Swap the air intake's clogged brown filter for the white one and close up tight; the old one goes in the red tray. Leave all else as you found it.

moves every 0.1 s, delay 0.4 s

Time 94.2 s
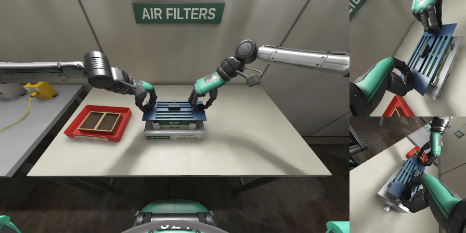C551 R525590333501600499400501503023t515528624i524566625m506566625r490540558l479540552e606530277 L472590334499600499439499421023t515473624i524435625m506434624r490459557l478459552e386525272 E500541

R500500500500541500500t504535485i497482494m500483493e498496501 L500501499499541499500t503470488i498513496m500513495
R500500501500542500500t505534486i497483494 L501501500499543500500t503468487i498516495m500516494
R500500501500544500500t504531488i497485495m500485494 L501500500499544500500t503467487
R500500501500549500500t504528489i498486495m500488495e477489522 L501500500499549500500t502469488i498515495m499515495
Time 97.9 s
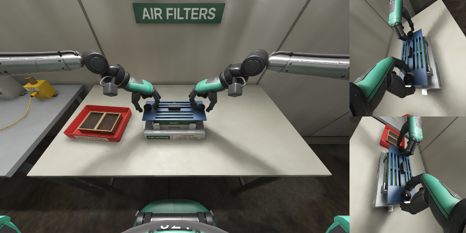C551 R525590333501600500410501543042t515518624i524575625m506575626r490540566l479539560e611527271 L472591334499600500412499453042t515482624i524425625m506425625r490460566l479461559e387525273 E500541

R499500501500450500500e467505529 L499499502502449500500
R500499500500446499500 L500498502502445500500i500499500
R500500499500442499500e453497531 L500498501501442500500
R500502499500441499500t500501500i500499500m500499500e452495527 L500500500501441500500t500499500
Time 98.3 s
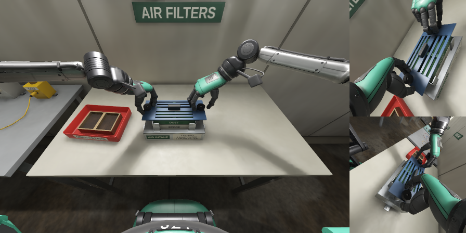C551 R525589333500600500401500486042t515518624i524575625m506575626r490540566l479539560e606536277 L472590333500600499452499412042t515482624i524425625m506425625r490460566l479461559e386523272 E500541

R499499501501441499500t500507500i500494500m500495500 L500499500501440501500t500493500i500506500m501506500
R499499501501441499500t500510500i500495500e456490517 L500499500500441501500t500492500i500508500m501507500e549501529
R500500500500456499500t500505500i500495500m500494500e468486511 L501499499499456501500t501484497i499507499m500507498r500499499l500500499e537499519
R501499500500479498500i500495500m500494500 L501499498499478501500t500501500i500501500m500501500r500500501l501500500
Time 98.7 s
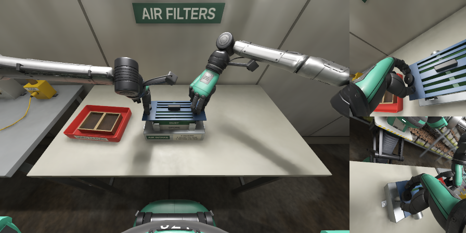C551 R525590333499600500440500420042t515518624i524575625m506575626r490540566l479539560e591539290 L472591334501600500528499404042t515482624i524425625m506425625r490460566l479461559e397522282 E500541

Rt500506499i500497500m500497499 Li500503500m500503500r500500501l500500501
Rt502523493i499490497m499491496r500500497l500500498 Lt502480494i499509498m499509497r500500499l500500499
R500500500501514500500t504536485i498485494m499486493 L500500500499515500500t505458482i498520494m499519492r500500497l500500497e493491495
R500500500501537500500r500500497l501500497 L500501500499537500500t506455477i497521492m499520490
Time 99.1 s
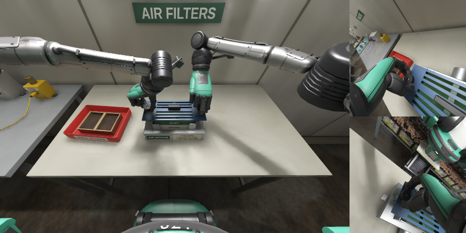C551 R525590333499600499505499400029t515525625i524569625m506569626r490540566l479539560e574535296 L473591334500600500583500445027t514474624i523432625m506432624r490460565l479461559e414521293 E500541

R500499499500554500500t504536485i497482494m500484493r500500497e537502486 L499500500500553500500t505463483i498517494m500516493r500500497l501499497
R500499499500559500500r500500497l501501497 L499500500500559500500t505460481i497519493m500519492r500500497
R500499499500559500500t504534486i498484495m500485494r500500497 L499501500499560500500r500500497l501499498
R500500500500560501500t504530489i498487496m500488496r500500497l500500498 L500501500499560500500t504464484i498516494m499516493r500500497l500500498
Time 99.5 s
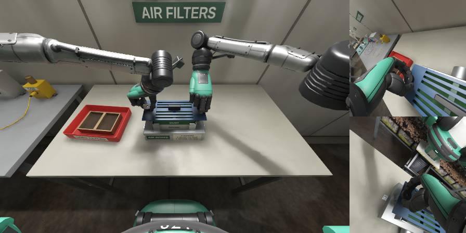C551 R525590333500600500493500400023t515528624i524566625m506566624r490540564l479539558e574534296 L473590334500600499576500435022t515472624i524435625m506434624r490460564l479461557e415520292 E500541

R500500500500557501500t504526491i498489497m500490497r500501497l500500498 L500501500500556500500t503470488i498513496m499513495l500500498
R500499500500551501500t504522493i498491497m499491497l500500498e536493470 L500501500500551500500t502474491i499511497m499511496r500499497l500500498e475508477
R500500500500547501500t504517495i498493498m499493498r500501498l500501498 L500502500499547499500t501480494i499508498m500508498l500499498
R500500501501544501500t504515496i499494498m500494498r500501498 L500502500499544499500t501482495m500507498
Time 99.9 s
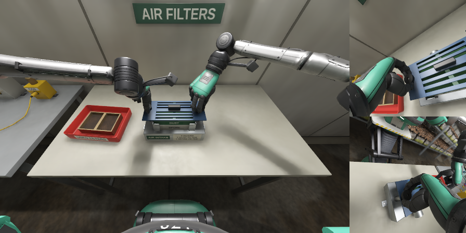C551 R525590333501600500422501437023t514528624i524565625m506566624r490540560l479540554e591535289 L472591334500600499504499400022t515472624i523435625m507434624r491460561l479460555e397521282 E500541

R500500501501542500500t503514496l500501499 L501502500499543499500t501483495i499507498r499499499l500499499
R500500500500541500500t502517495i499492498m500493497r500501499l500501499e511485484 L501501500499542500500t501484496i499506498l500499499
R500500500500541501500t502522493i498489497m500490496r500502499 L501501499499542500500t501481495i498507498r499499499e503528510
R500500500500542501500t502526491i498487496m500489496 L500501499499542499500t502475491i498510497m500510496r500499499
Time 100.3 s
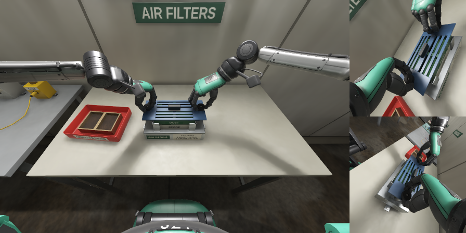C551 R525590333500600500400500505024t515528624i524566625m506566625r490541558l478540552e606533277 L472590334499600500437499422023t515473624i524435625m506434624r491459557l479459552e386524272 E500541

R500500501500542500500t503527490i498486496m500488495e498484499 L500501499499543499500t502471490i498512497m500511496r500498499
R500499501500543500500 L500501500499544500500t502471489i498512496m500512495
R501499501500544500500m499488496 L501500500499544500500t502471489i498513496
R500500501500548500500t504526491i497488496e481491520 L500500500499548500500t502472490i498512496
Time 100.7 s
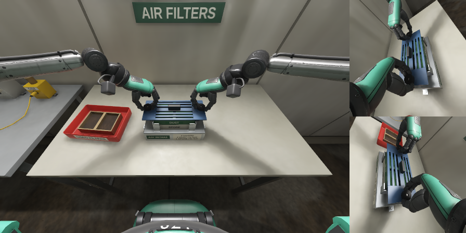C551 R525590333500600500420500560023t515528624i524566625m506566624r490543556l478541551e611528270 L472590334499600501405499470023t515473624i523435625m506434624r490458556l478458551e386530273 E500541

R500500501500554500500t504524492m499489496 L500500500499554500500t502474491m500511496
R501500501500558500500t503522493i497489497m500490497e460487533 L500500500499558501500t501476492i499511497m500510497e547500532
R501500501500560500500t502521494i498490497m500492497 L500500500499559501500t501478493i499510497m500509497
R501499501500560500500t502520494i498491497e451495532 L500500500499559501500t501479493i499509497e549494523
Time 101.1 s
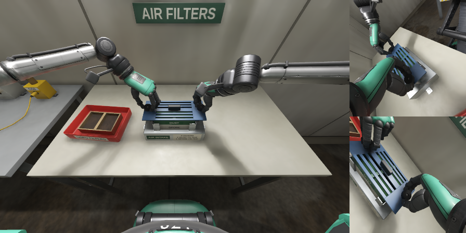C551 R525590333500600500469500595023t515528624i525566625m506566625r490543556l478542551e609524271 L472591334500600501405500531023t515473624i523435625m506434624r490457556l478458551e393537282 E500541

R501500500499560499500t502519495i499492498m500494498 L500500500499559501500t501481494m500509497e546485518
R501500500499545499500t502518495i499493498 L500499500499545502500t500482495i499508498m500508498e533481510
R501499500500522499500m500495498 L500499500500522502500t500481494m500508497
R501499500 Lt501479493i498509497m500510496
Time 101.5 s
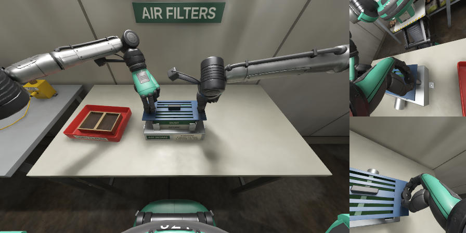C551 R525590333499600500549500587023t515527624i524566625m506565625r490543556l478542551e595519284 L472591334501600500458500591023t515473624i524435625m506434625r490457556l478458551e410538293 E500541

R501499500499501500500
hold
Rm500494498 Lt502476492i498511497m500511496
Rt501509498i499496499m500497499 Lt501488497i499505499m500505498
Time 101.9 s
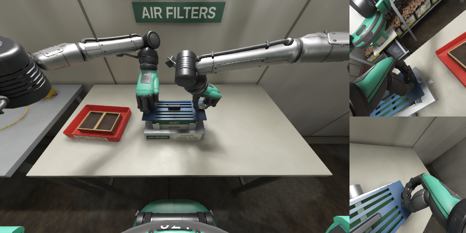C551 R525590333500600501585499553024t515526624i524565625m506566625r490543556l478542551e581520292 L472591334500600500508500600023t515473624i524434625m506434625r490457556l478458551e424533298 E500541

Rt500499500i500501500m500501500 Lt500501500i501500500m500501500
R501500500 Lt500501500i500499500m500499500
Rt500499500i500502500m500502500 Lt500502500i500498500m500499500
Rt500499500i500502500m500503500 Lt500501500m500498500
Rt500498500i500504500m500504500 Lt500503500i500497500m500497500
R500500500500485500500t500493499i500507500m500507500r500499502l500499501 L500500500500485500500t500506500i500493500m500492500r500501502l500501501
R500500500500462500500r500498506l501498505e528494485 L500500499500463500500i500494500m500494500r500502506l501502505e476502492
R500499499500447500500t500496500r500499504l500499504 L500500498501447500500r500502504l500501504
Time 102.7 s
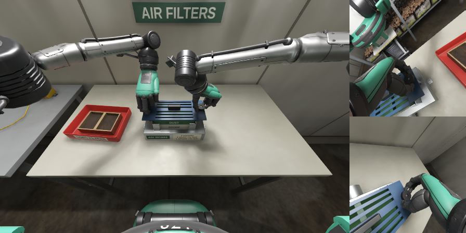C551 R525590333500600500585500553028t515524625i524567625m506567625r490543556l478542551e581520292 L472591334500600500508500600028t515475624i524433625m506432625r490457556l478458551e424533298 E500541

R500499498500442500500t500500501r500499503l500499503e547500470 L500499498501442499500r500503504l500501503e454499480
R500500498500441500500t500501500r500498504l500500502 L501499498501441499500i500499500r500502504l501502503
R500499499500440501500t500501500e543510465 L501499499500440499500e453495470
R500500500500444501500l501500502 L501500499500444499500l501501502
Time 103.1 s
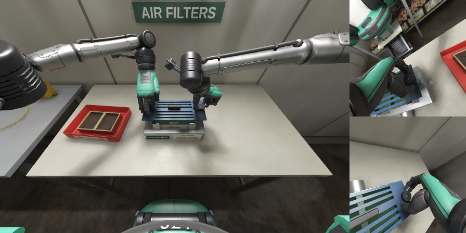C551 R525590333500600500570500571040t515518624i524574625m506574625r490542558l478540553e586519289 L472591334499600500484500599039t515480624i524426625m506425625r490458558l478459553e420533297 E500541

R500499500500451501500r500500502 L501500499501450499500r500499502l500500501
R500500500500455501500l500500502e514502484 L501500499501455499500e472492473
R500499501500457501500r500501501 L500500500501457499500l500499501
R500499501500459501500l500500502 L500500500501459499500e484482479
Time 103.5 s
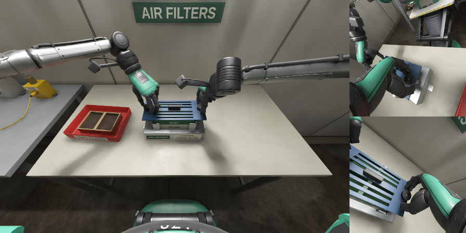C551 R525590333501600499494501600041t515518624i524575625m506575625r491539564l478540556e604521276 L472591334499600500416499554041t515481624i524425625m506425625r490461564l479462557e401533287 E500541

R500500500500460501500e501518504 L501500499500459500500l500499501
R501499501500460501500 L501499500500460500500
R501500501500461501500 L501499500501461500500
R500500500500461500500 L500500500501461500500e500496498
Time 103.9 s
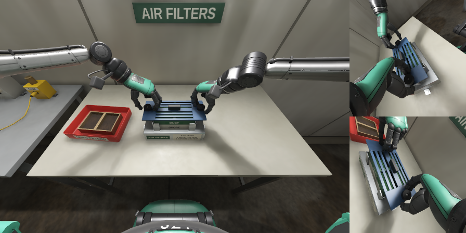C551 R525590333501600500433501574041t515518624i524575625m506575625r491540566l478540558e610523270 L472591334499600500401499489041t515481624i524425625m506425625r490460566l479462558e389529277 E500541

R499500499500458500500 L500500500501458500500e498514504
R499499500500455500500 L499499501501454500500
R499500501500451500500 L498498502501450500500
R500500500500447500500e462505530 L500498502501446500500e524509529
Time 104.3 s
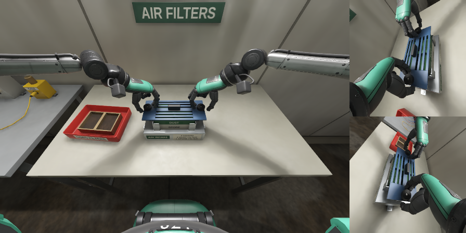C551 R525590333500600500404500527041t515518624i524575625m506575625r491540566l479539560e609530273 L472590334499600500422499438041t515481624i524425625m506425625r490460566l478461559e386521271 E500541

R500501500500443500500 L500499501501442500500
R500500500501441500500e452499528 L500500501501441500500e542499537
R499501500500441499500t500505500i500496500m500496500 L500499501501441501500t500495500i500504500m500504500e550491534
R500499500501441499500t500511500i500491500m500490500 L500498500500441501500t500490500i500510500m500510500e550493529
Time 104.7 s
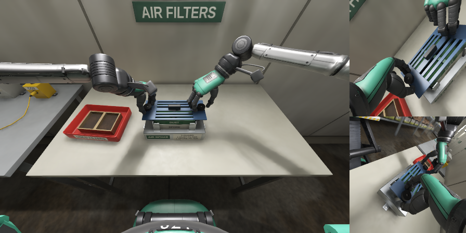C551 R525589333500600500407500464041t515518624i524575625m506575625r491540566l479539560e600534282 L472590333500600499474499404041t515481624i524425625m506425625r490460566l478461559e389523275 E500541

R500500500500452499500t501512498i499496500m500495499l500500499e466492511 L501499498500451501500t501495500i500502500m500502500e542491520
R500499500501474498500t503530490i498486496m500487495r500500498l500500498 L501499498500473501500t502479494i499509498m500509497r500500498l501500498
R501500500501491498500t505545477i497479492m499481490r500500497l501500497 L500499499t505462484i498516495m499516493r500500497
R501499499t506549471i497475490m499478489 Lt507451472i497524491m499523489r500500497l501500497
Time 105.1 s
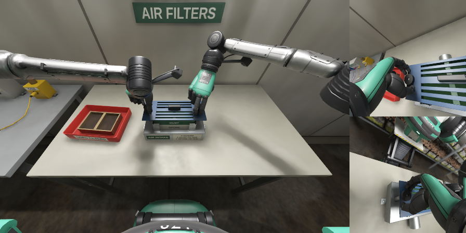C551 R525590333499600500463499407040t515519624i524574625m506574625r491540566l479539560e582535294 L472590334501600500553500415040t515480624i524426625m506426625r490460566l478461559e405524288 E500541

R500499499501511499500t506549470i497474490m499477489r500500497l501501498e506497498 L498499500499511500500r500500497
R500499498501533499500t506548472m500478490r500500497l500500498e520495493 L498499501499532500500t507451471i497524490m499524488r500500497l500500498
R500499498501551499500t505544476i499476492m501480492l500500498 L498499501499550500500t507454475i497523492m499523490r500500497l500500498
R500499498500559499500t503540480i500480493m501483493r499500497l500500498 L498500500500558501500t505459479i497519493m502519492r500500497l500499498
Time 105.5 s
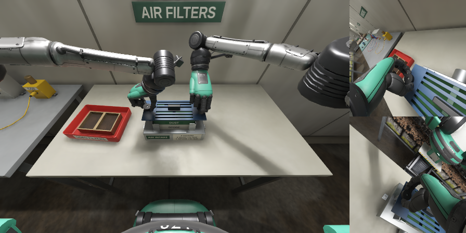C551 R525590333499600500507500400023t516528624i523567624m506566623r491540564l479540558e573533297 L473590334500600500585500447023t515472623i524433624m506433624r490460564l479461558e415522293 E500541

R501500499500561500500t503534485i498484495m498486495l500501498 L497500500500560501500t501466484i496513495m506514494r500499497l500499498
R501500499500561500500t504527490i497490497m498489496r500501497l500501498e550500471 L498501501499560500500t497473489i496510497m505511496l500499498
R500499500500558500500t504519494i498494498m499493498l500501498 L498501501499558500500t495481493i497507498m504508497r500499498l500499498
R499500500500553501500t503512497i499496499m500496499r500501498l500501498e537492469 L499501501500553500500t494485496i498505499m503506498l500499498e473508474
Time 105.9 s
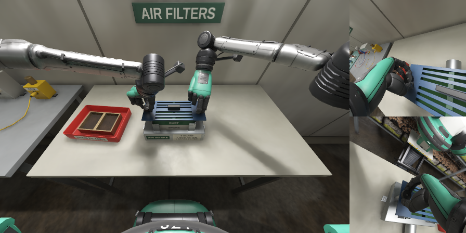C551 R524590333500600500469500405022t516528624i523566625m508566624r491540561l479540555e580533295 L473591334500600499558499418018t518470623i525437624m499436623r490460561l479461555e407521289 E500541

R500500500501548501500t503511497i499497499m500497499 L499502501500548500500t495489497i498504499m503506498r499499499
R500499500501545500500t502514496i499495499m500495499r499501499 L499502501499546499500t498486496r499499499
R500500500500544500500t502520494i499492498m500492497r500502499 L499502501499545499500t500482495i498505499m501507498
R499500501500543501500t504529489i498486496m500487495r500502500e512483481 L499501501499543499500t501477492i498508498m500510497r500499499e500509503
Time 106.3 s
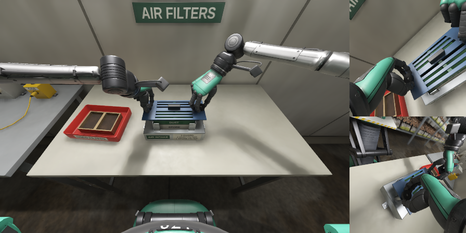C551 R525590333501600500408501460023t514528624i524566625m506566624r490541557l478541552e599533284 L472590334499600499478499402021t518471624i525435624m504433625r490459558l478459552e389525276 E500541

R499499500501541501500t504534486i498484495m500485494r500501500 L500501500500542499500t502471489i498511497m500513495e506506509
R500499500501539500500t504535486i497483495m500484494 L500501501500541499500t503470489i498512496m500514495
R500499500500539500500e499492498 L501501501499541499500r500499500
R499499501500541500500t504532487i498484495m499485494 L501501501499543499500t503471489
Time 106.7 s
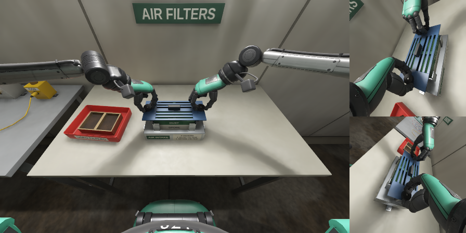C550 R525590333501600500403501525024t515528624i524567625m506567624r490542556l478542551e609529274 L472591334499600499423499436023t513472624i524435625m506433624r490458556l478458551e385528272 E500541

R500500501500544500500t504527490i498486496m499487496 L501500501499544499500t503472490i498510497m500512496
R500500501500547500500t504522493i498490497m499490497 L501500501500547499500t502475491i499508497m500511496e529507527
R500500501500552500500t503518494i498492497m500492497 L500500501500553500500t502476492i499508498m500510497
R500500501500557500500t503516495i499493498m500493497 L501500501499558500500t502477492e545502531
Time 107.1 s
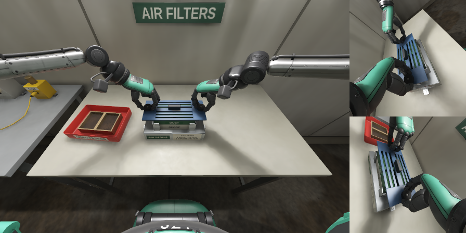C551 R525590333501600500432500573023t515529624i523566625m507567625r490543556l478542551e611522269 L472590334499600500401499488023t513472624i524435625m506433624r490457556l478458551e388531276 E500541

R500500501500560500500t502515496m501494498 L501500501499560500500i498508498
R500499501500560499500t502517495m500493498e451495533 L501500500499560500500t502479493m500510497e548499524
R500499501499560499500t503524492i498490497m500491497 L501500500499560500500i498508498
R500499500499551499500t503525492 L501500500499551500500e537493513
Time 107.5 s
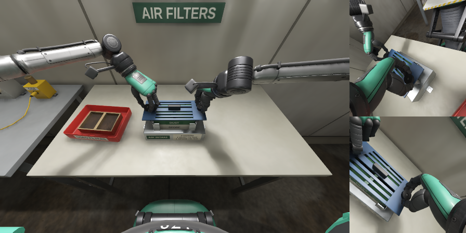C551 R525590333500600500491500600023t516528624i524567625m505566625r490543556l478542551e604520276 L472591334499600501415499552023t514472624i524435624m507433625r490457556l478458551e400535287 E500541

R500499500499529499500 L501500500499529500500
R501499500500510499500 L500499499499510500500m500509497
hold
Rt504523493i499491498
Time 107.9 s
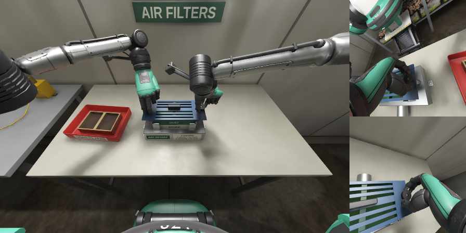C551 R525590333499600500569500573024t515527624i524566625m506565625r490543556l478542551e586518289 L472591334500600501482499598023t514472624i524434625m507433625r490457556l478458551e418535296 E500541

Rt502514496i499495499m500495498 Lt501487497i499504499m500506498
Rt500502500i500499500m500499500 Lt500498500i500501500m500501500
Rt500499500i500501500m500501500 L500500499t500501500i500499500m500499500
Rt500499500i500502500m500502500 Lt500501500i500498500m500498500
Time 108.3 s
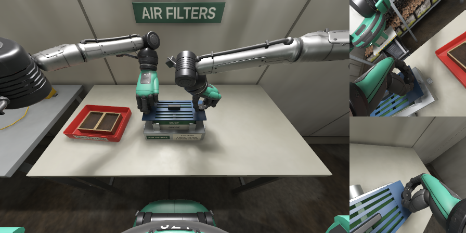C551 R525590333500600501585500553023t515527624i523566625m506566625r490543556l478542551e581519292 L472591334500600500507500600023t515472624i524435625m507433625r490457556l478458551e424533298 E500541

Rt500499500i500502500m500502500 Lt500501500i500498500m500498500
Rt500499500i500503500m500503500 Lt500501500i500497500m500497500
R500500499499491500500t500493499i500507500m500507500r500499502l500499502 L501500500500491500500t500507499i500493500m500493500r500501502l500501501
R500500500499469500500t500493499r500497504l501498503e521494489 L501500499501470500500m500495500r500503504l500501503e481500494
R500500500500451500500t500496499m500505500r500498506l501498505 L500500499501451500500t500505500i500495500r500502506l500501503
R500499499500443500500t500499500r500499503l500500504 L500499499501442500500r500501505l501501505e456499481
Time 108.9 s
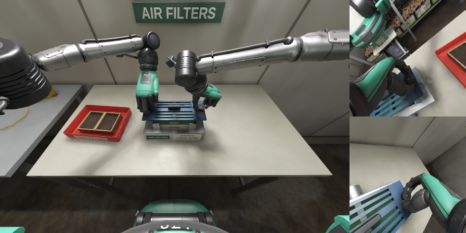C551 R525590333500600501585500553029t515523625i524568625m506568625r490543556l478542551e581519292 L472591334500600500508500600029t515475624i524432625m506430625r490457556l478458551e423533298 E500541

R500499498500441500500i500501500r500500502l500500503 L500499498500441499500r500500504
R500499499500440500500r500500502e545508465 L501499499500441499500r500500504l500500503
R500500499500443501500l500500502 L501500499500443499500r500500502l500500502e456495469
R501499500500449501500r500500502 L501499499501448499500r500500502
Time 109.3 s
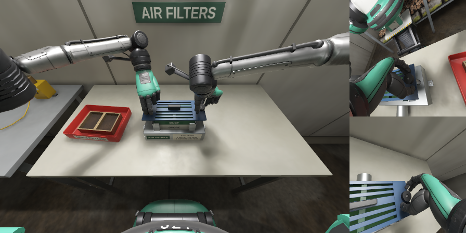C551 R525590333500600500551500586042t515518624i524575625m506575625r490540561l479540555e588518287 L472591334499600500460499592041t514482624i524425625m506425625r490460561l478460554e416534296 E500541

R501499500501454501500r500500502 L501499499501453499500
R501500500500457501500r500500502l501499501 L501500499501456499500l501500501
R500500501500458501500r500500502 L500500500501458500500e483486479
R500499501500459501500t500501500 L500500500500459500500e489478483
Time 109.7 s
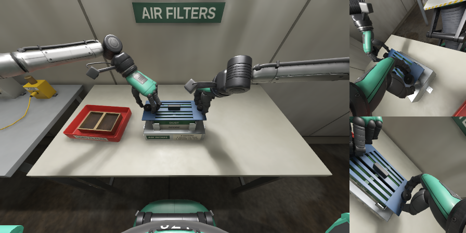C551 R525590333501600499471501596043t515518624i524575625m506575625r490540563l478540558e605521275 L472591334499600499406499534042t514482624i524425625m506425625r490460565l478460558e398533285 E500541

R500499501500460501500e500527507 L500500500500460500500
R500500500500461500500e497535511 L500500500501461500500
R501502500500462500500 L500500501501461500500e499492496
R500499501500460500500 L500500501501459500500e499509503
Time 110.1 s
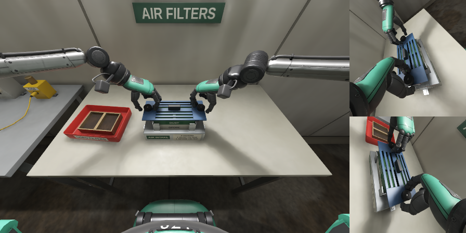C551 R525590333501600500421501561043t515518624i524575625m506575625r490540566l479539559e611525270 L472591334499600500404499472042t514482624i524425625m506425625r490460566l479460559e388529275 E500541

R500500500500456500500 L500500501501455500500
R499500499500452500500 L499499501501452500500
R500500500500447500500 L500499502501447500500
R500500501500443500500e457502531 L500499502501443500500
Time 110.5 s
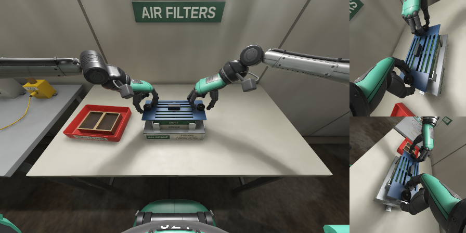C551 R525590333500600500401500511042t515518624i524575625m506575625r490540566l479539559e609535274 L472591334499600500433499426042t514482624i524425625m506425625r490460566l479460559e386522271 E500541

R500500500500442500500e453495529 L500499501501441500500
R500499500501441499500t500503500i500497500m500497500 L500498500501441501500t501497500i500503500m500503500
R500500500501441499500t500508500i500492500m500492500e454493520 L500498499500441501500t501491500i500508500m500508500
R500501500500446498500t501506500i500498500m500498500e460486514 L500500499500446501500t501494500i500502500m500502500e544501524
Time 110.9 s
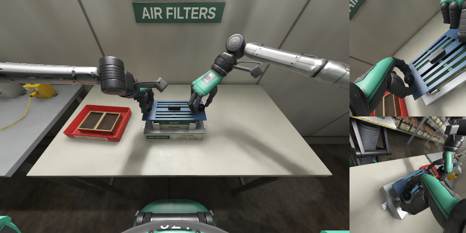C551 R525590333500600500418500443042t515518624i524575625m506575625r490540566l479539559e598539285 L472591334500600499497499400042t514482624i524425625m506425625r490460566l479460559e391523277 E500541

R500499501500467498500t502524494i499489498m500490497r500500498l500500498 L501499499500466501500t502476494i499511498m499511497r500500498l500500498
Rt500498500i500497500m500497500r499500500l500500501 Lt500501500i500504500m500504500r500501500l500501500
R501499499501498499500i500497501m500497501l500500501 Lm500503501
R501499499501505499500t501515496i499494499m500496499r500501500l501500500 L499499500499505500500t502485496i499505499m500506498r500500499e499495498
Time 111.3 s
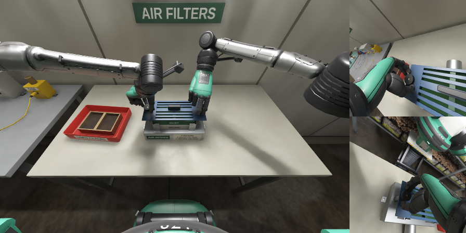C551 R525590333498600500487499401032t515523624i524570625m506570625r490540566l479539559e579537295 L472591334501600500572499431032t515477624i524430625m506430625r490460566l479460559e408522290 E500541

R501500500501526499500t504537485i498484494m500485493r500500497l501500497 L499500500499525500500t504463485i498516494m499516492r500500497l500499498e484489490
R501501500501547500500t507551472i497475489m499477488e531500490 L500501500499546500500t506451473i497523490m499523488l501500497
R500500499500557500500t507546475i497476490m499479489r500500497l500500497 L499500500499557500500t505454476i497521492m500520490r500500497l501499497
R500500499500559500500m500479490r500500497l501500497 L499500500500559500500t505455477m500520491r500500497l501499498
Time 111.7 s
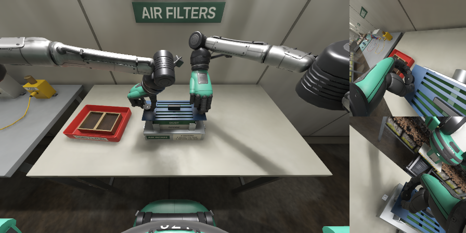C551 R525590333500600499507499400028t515524624i523567626m506567625r490540566l479539560e573534297 L472591334500600500584500446027t515476624i524433625m506433625r490460566l479461559e415522293 E500541

R500500499500560500500t507542479i497478492m502481492 L500501500500560500500t505458480i496518494m499519492r500500497l500500498
R500500500500559501500t506536484i498483494m501485494r500500497l500501498 L500501500500559500500t504464484i497515495m498515494r500500497l500500498
R500500500500554501500t505531488i498486495m501487495l500500498e540497469 L500501500499554500500t502471489i498511496m499512495l500500498e471510473
R500500500501549501500t504525492i498489497m500490497r500501497l500500498 L500502500499549500500t501478493i499509498m500509497r500499497l500499498
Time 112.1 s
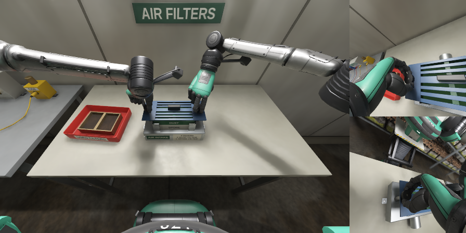C551 R525590334501600500445500416021t514529623i524565625m504565624r490540562l479539556e583535293 L472591334500600499535499406022t516472624i524436624m507434624r490460562l479460556e404520287 E500541

R500500500501545501500t503517495i498492498m501493498l500501498e525489474 L500502500499546499500t500483495i499506498m500506498l500499498
R500500500500542501500t503515496i498494498m500495498r500501498 L500501499500544499500t500485496
R500500500500541501500t503513497i498493498m500494498r500501498 L500502499500542499500r499499499l500499499
R500500500500541500500r500501499l500501499 L500501500499542499500t501481494i499508498m500508497e501523507
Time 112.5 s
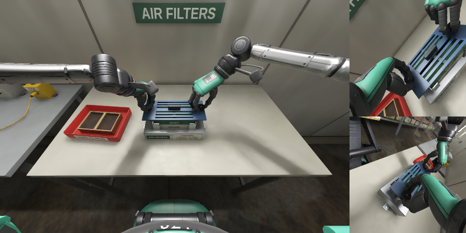C551 R525590333501600500402501481022t514528624i524566625m505566624r490540559l479540553e602535281 L472590334499600499458499409023t516472624i523435625m506434624r490460559l479460553e388524275 E500541

R500500500500542500500t503521494i498489497m500491497r500502499e505485490 L500501500499542500500t502473491i499512497m500512496r500498499e506531513
R500500500500542500500t503527490i498485496m500488495 L500501500499543500500t503466486i498516495m500516494
R500500500500543500500t504528490m500487495e495483502 L500500499499544499500t502465485
R501500501500544500500i497485495m500486495 L501500499499544499500t502466486
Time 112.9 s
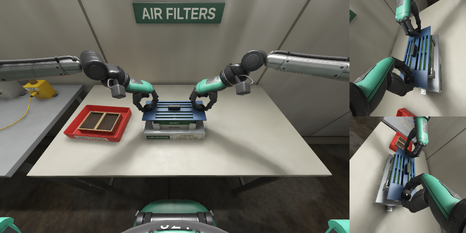C551 R525590333500600500409500540024t515527624i524567625m506566625r490541557l478541552e610531272 L472591334499600500414500450024t515473624i523434624m505434624r490459557l478459551e385527272 E500541

R501500501500546500500m500487495 L500500499499545500500t501469487i498515495m500515494
R501500501500551500500t504525492i497486496m500488496e475489524 L500500500499551501500t501472489i498513496m501513495
R501500501500556500500t504523493i498489497m500490497 L500500500499557501500t500476492i498511497m501510497
R501500501501559500500t504521493i498490497 L500500500499559501500t499479493i498510497m501509497e548496530
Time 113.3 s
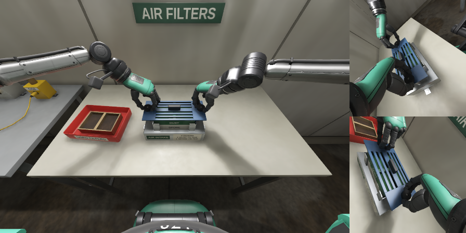C551 R525590333500600500448500585023t515528624i524566625m506566624r490543556l478541551e611525270 L472591334500600501400500508022t516472624i524435625m505434624r490458556l478458551e389537278 E500541

R501500501500560500500t505519494i498491497m500492497e454494533 L499500499499559501500t497481494i499509497m500508497
R501500500500560500500t508517496i499493498m499494498 L499500499499559501500t494483495i499509498m501507498e545490520
R499500500500555499500t510515497i499494499m500496499 L501499501499554500500t492485496i500506499e540483514
R498499501500534499500t513514497i499493498m500498499 L502499501500534500500t490482494i499506499m500510497
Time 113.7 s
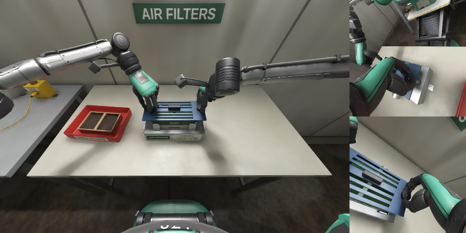C551 R525590333499600500518501598023t512527624i524566625m507566625r490543556l478541551e602521279 L472591334500600500432500573023t518472624i523434625m505434625r490458556l478458551e403540289 E500541

R499499502499513500500t513512497i498494498 Lt488484494i500504499m500510496
Rt511510498i498495499m500498499 Lt486488495i500502499m500508497
Rt511509498 L505499500500501500500t488491497i500500499m500506498
Rt512513497i498492498m499496499 Lt488493497i500498500m500505498
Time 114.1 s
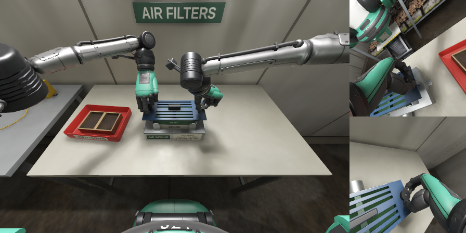C551 R526590333501600501582499557022t509528624i524566625m506564625r490543556l478541551e584520291 L471591334500600499503501600018t523469624i523438624m506433625r490458556l478458551e421535298 E500541

Rt512514497 Lt489493498m500508498
Rt509510498i499494498m500497499 Lt492494498i500500501m500506498
Rt503503500i500499500m501499500 Lt497498500i500501500m500502500
Rt500499500i500501500m501501500 L505499500501499500500t500501500m500499500
